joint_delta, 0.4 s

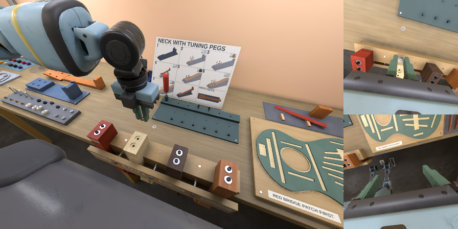R joints 39 114 23 126 131 -102 43, 291 -365 303, 0 0 -100, 0 -100 0, 110. L joints 144 49 -105 125 107 -85 -108, 402 204 149, 0 1 -100, 0 -100 -1, 17. Torso joints 404. Base. Head 20 48. Camera 188 27 448, 63 23 -74, 34 -94 0

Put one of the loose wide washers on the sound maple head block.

R498500500500499502500500 L522516515607524509590483 B500500500 E500500
